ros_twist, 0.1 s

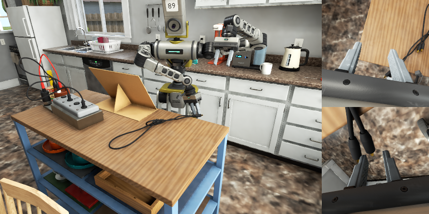R 313 190 903, 7 34 -94, -52 -79 -32, 28. L 460 317 1245, 54 -13 -83, -24 -97 0, 50. Base. Camera 1483 342 1471, -87 -28 -41, -30 95 -3

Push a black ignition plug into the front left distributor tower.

right_twist: {linear: {x: 0.016, y: 0.003, z: -0.038}, angular: {x: 0.00, y: 0.00, z: 0.00}}
right_gripper: {position: 0.028}
left_twist: {linear: {x: 0.000, y: 0.000, z: 0.000}, angular: {x: 0.00, y: 0.00, z: 0.00}}
left_gripper: {position: 0.050}
cmd_vel: {linear: {x: 0.000, y: 0.000}, angular: {z: 0.00}}
